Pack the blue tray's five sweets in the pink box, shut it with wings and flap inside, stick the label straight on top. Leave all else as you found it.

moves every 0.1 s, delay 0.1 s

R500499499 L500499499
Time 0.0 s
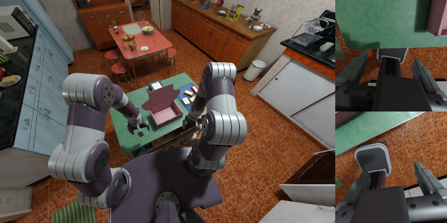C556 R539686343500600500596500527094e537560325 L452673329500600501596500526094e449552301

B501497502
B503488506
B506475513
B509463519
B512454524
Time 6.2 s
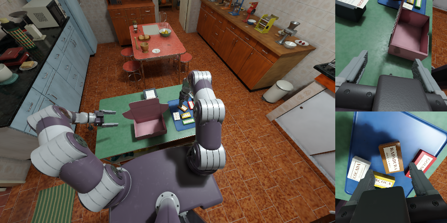C556 R532694398500600500568500573073e533586348 L406671351575558532539500408094e395586300

R501535500501499500500
R501525499
R500513499
R500506499500500500479
hold
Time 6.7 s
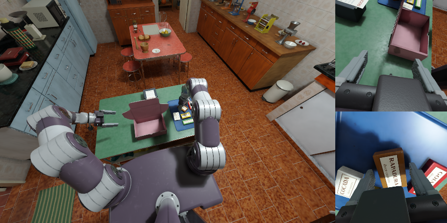C556 R532709398500600500567500574071e533598351 L406671351575558532539500408094e395586300

R501500499
R501500499500500500496
hold
R500500499500500500495
R500499499
R501491499
R500482497
R496473492500501500500
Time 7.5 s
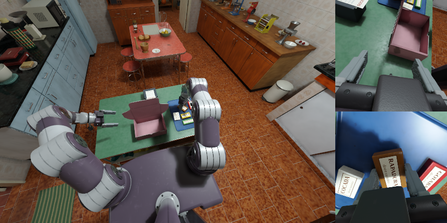C556 R532707398500600500567500574055e533598351 L406671351575558531539500408094e395586300

R491468483500503500500
R482471468500506500500
R474478454499508500500
R470483447499510500500
R467484446499510500500
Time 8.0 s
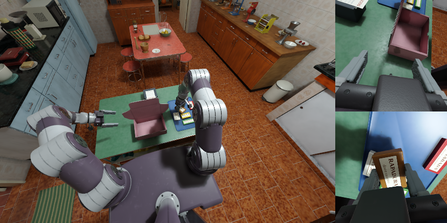C556 R523693383500600501574499567055e528580344 L406671351575558531539500408094e395586300

R464486450499510500500
R461488455499510501500
R456490461499511501500
R451493468499511501500
R445495475499510501500
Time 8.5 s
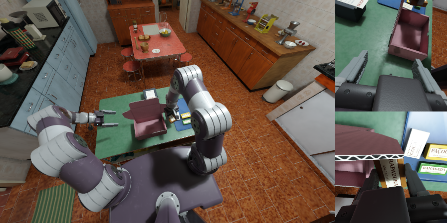C556 R501687360501600501586499551055e514567331 L406671351575558531539500408094e395586300

R441497481499510501500
R438498484500510501500
R437499485500510501500
R438499486499510501500
R441499487499509501500
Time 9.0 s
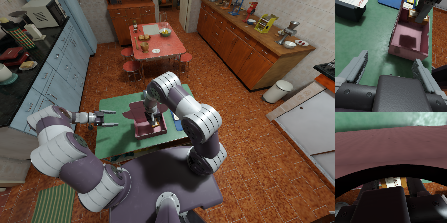C556 R469686351501600500594499534055e496569322 L406671351575558532539500408094e395586300

R453499490500507502500
R468499493500505502500
R485499496500503501500
R496498498
hold
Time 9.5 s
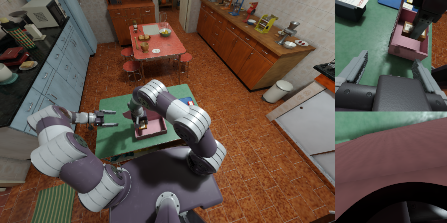C556 R451686348501600500597499525055e485574319 L407671351575558532539500408094e396586300

hold
R501510500
R501523500
R501536500
R501542500
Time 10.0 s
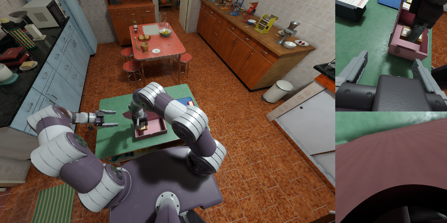C556 R451693348501600500597499525055e483578320 L407671351575558532539500408094e395586300

R501536499
R501524499
R501512499
R502505499500500501515
hold
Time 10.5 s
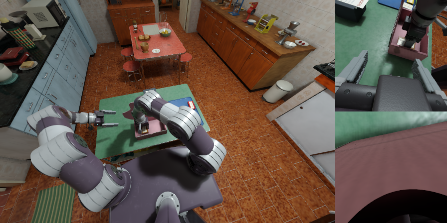C556 R451708348500600500597500525055e480591322 L407671351575558532539500408094e395586300

hold
hold
R501497500
R501487499
R502475499
R504462499500499500500
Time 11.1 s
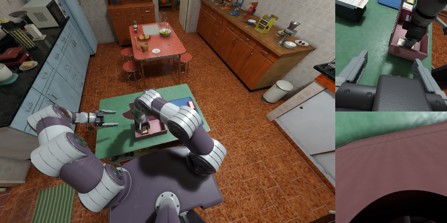C556 R451706348500600500597500525070e481589322 L407671351575558531539500408094e395586300

R510455499500496500523
R526463501500488499500
R543479502500479499500
R555490504500473500500
R562496504500470500500
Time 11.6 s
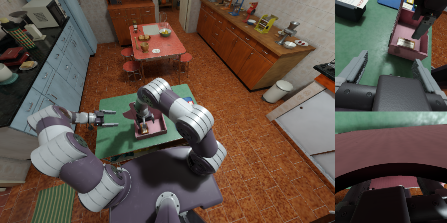C556 R461688349500600500591500541093e490572321 L407671351576557531539500408094e395586300

R564498504500469499500
R564499503500468499500
R564499505501468499500
R562499508501468499500
R554500517500468499500
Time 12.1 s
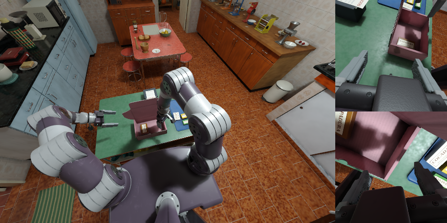C556 R494687351499600500554501584093e508565325 L406671351576557531539500408094e395586300

R545503528500468499500
R534505542501469499500
R526506549501470499500
R518505541501477499500
R512504528501485499500
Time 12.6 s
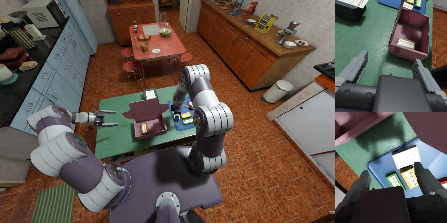C556 R515688368499600499498501600093e522569335 L406671351575558532539500408094e395586300

R506501514501492499500
hold
hold
hold
R500510500
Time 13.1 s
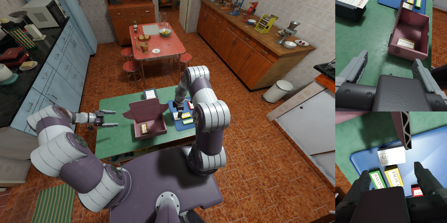C556 R518690376500600500484500599093e524573338 L406671351575558532539500408094e395586300

R499522501
R499533502
R499538502501499500500
R499534501
R500524499
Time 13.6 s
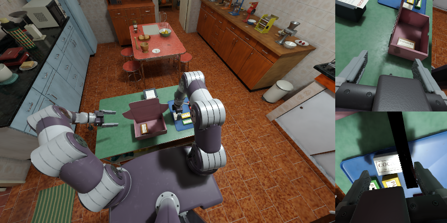C556 R518703376500600500483500599093e523583343 L406671351575558532539500408094e395586300

R501513499
R501506499501501500479
hold
R501500499500500500500
hold
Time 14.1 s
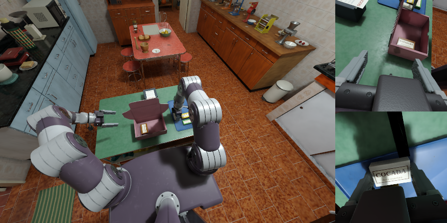C556 R518710376500600500484500599075e522590345 L406671351575558532539500408094e395586300

R501498499
R500490499500500501496
R500480498
R501469492
R501462483500499500500
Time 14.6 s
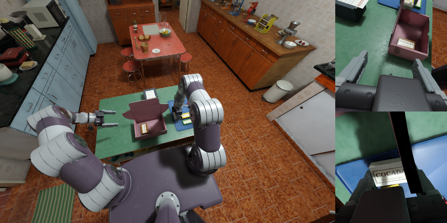C556 R518705376500600500484499599075e523586343 L406671351575558531539500408094e395586300

R498460471
R492463462499498500500
R476474465499497500500
R459485473499497500500
R446493480499498500500
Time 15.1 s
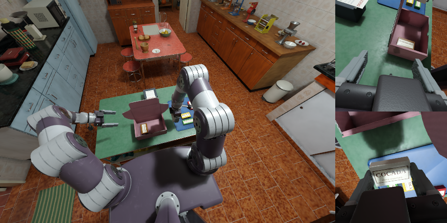C556 R510687361500600501480499598075e519567332 L406670351575558531539500408094e395586300

R438498485499498500500
R436500486499497501500
R439499486
R452499488500498501500
R468499491
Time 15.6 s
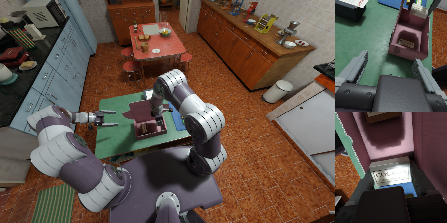C556 R478686354501600500477500597075e501568324 L407671351575558531539500408094e395586300

R484499496
hold
hold
R501499499
R501501499
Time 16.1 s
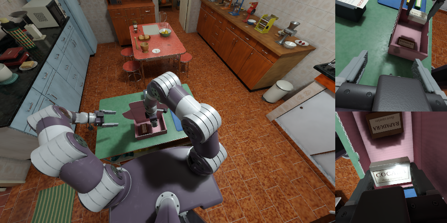C556 R472686352500600500476500597075e496569323 L407671351575558531539500408094e395586300

R501512499
R501525499
R501539500
R501547500500500501500
R501540500
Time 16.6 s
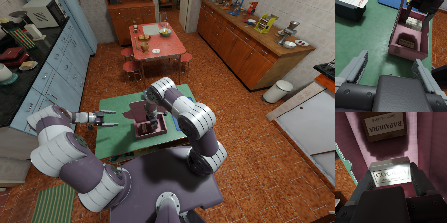C556 R472700352501600500476500597075e493577326 L406671351575558532539500408094e395586300

R501527500
R501513499
R501505499501500500511
hold
hold
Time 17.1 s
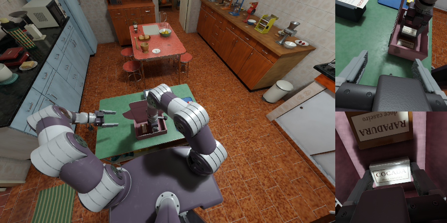C556 R472711352500600500476500597086e490589329 L407671351575558532539500408094e395586300

hold
R501497499
R502486499
R502473499
R503459499
R507452500499501500483
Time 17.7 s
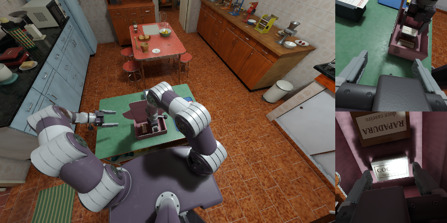C556 R472705352500600501476499597086e492583328 L407671351576558531539500408094e395586300

R523460503499503500500
R540474507499505500500
R554487510500508500500
R561495513500511499500
R562498518500515499500
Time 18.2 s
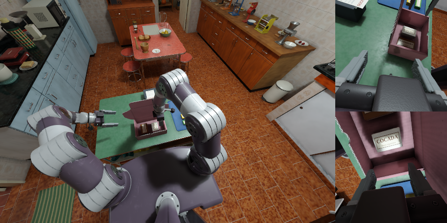C556 R487687355499600500483499599069e504568326 L407671351576557531539500408094e395586300

R559499523500519499500
R556500530500525499500
R552502537500531499500
R549503542500536499500
R547503546500539499500
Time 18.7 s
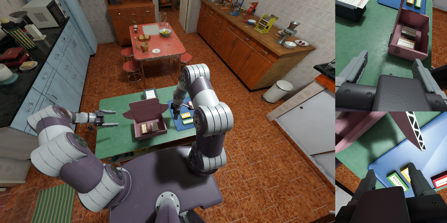C556 R517687369499600500523500597069e523568335 L406671351575558532539500408094e395586300

R546503547500541500500
R546503547500541500500
R546503547500540499500
R544503545501538499500
R534502534501530499500
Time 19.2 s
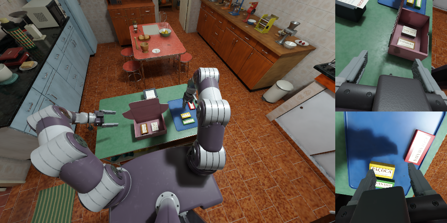C556 R542689394499600499583501556069e538581346 L406671351575558532539500408094e395586300

R523501522501521499500
R512500511501511499500
hold
hold
hold
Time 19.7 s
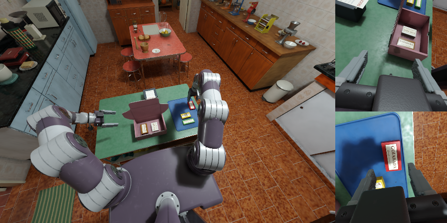C556 R552690405500600500597500525069e544589350 L406671351575558532539500408094e395586300

R501510501500502500500
R502521502500503500500
R503533502500504500500
R502538501501505500500
R501533500
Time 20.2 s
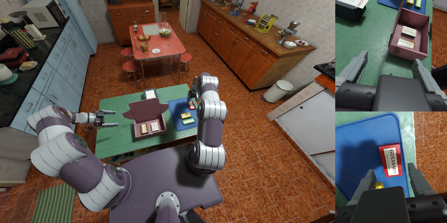C556 R553698406500600499598500522069e545597352 L406671351575558532539500408094e395586300

R501523499
R500513499
R500506499500500500478
hold
hold
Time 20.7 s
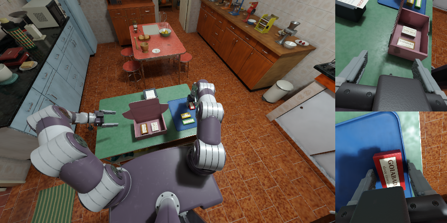C556 R553710406500600500598500519069e545607353 L406671351575558532539500408094e395586300

hold
hold
hold
hold
hold
R500498499501500500495
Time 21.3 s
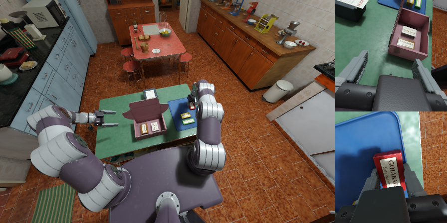C556 R553710406500600500598500519050e545607353 L406671351575558531539500408094e395586300

R500491499
R499482498
R496473493
R491468485
R480470472
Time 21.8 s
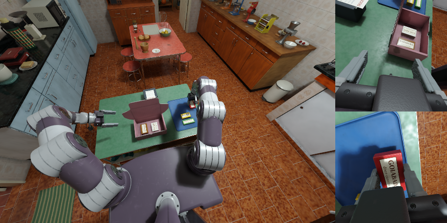C556 R552702404500600501598500519050e544600352 L406671351575558531539500408094e395586299

R470477460499499500500
R465481453
R462482452
R460484454498499501500
R458487457
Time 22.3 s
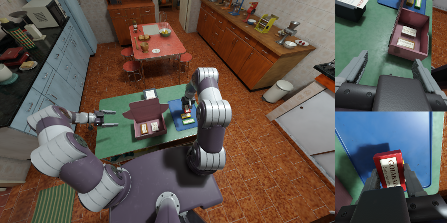C556 R534691383500600501598499520050e535577343 L406671351576558531539500408094e395586300

R454490461499499500500
R450492466499498500500
R446494471
R444497474
R442499477500499501500
